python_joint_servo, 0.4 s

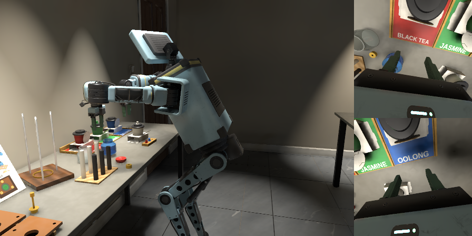R joints 126 38 -98 100 94 -85 62, 524 -180 144, 1 0 -100, -1 -100 0, 64. L joints 126 41 -98 101 94 -85 60, 520 196 143, 0 0 -100, 1 -100 0, 65. Torso joints 375. Base. Camera -371 1565 533, 28 -94 -21, -96 -28 -1
right.servo_j([2.198, 0.666, -1.705, 1.744, 1.643, -1.490, 1.074])
right.gripper.move(0.064)
left.servo_j([2.207, 0.710, -1.718, 1.768, 1.646, -1.483, 1.055])
left.gripper.move(0.065)
torso.move(0.375)
base.move(0.000, 0.000, 0.000)

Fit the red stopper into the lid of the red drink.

right.servo_j([2.193, 0.660, -1.706, 1.726, 1.643, -1.488, 1.063])
left.servo_j([2.202, 0.703, -1.720, 1.750, 1.647, -1.481, 1.045])
base.move(-0.072, 0.000, 0.001)
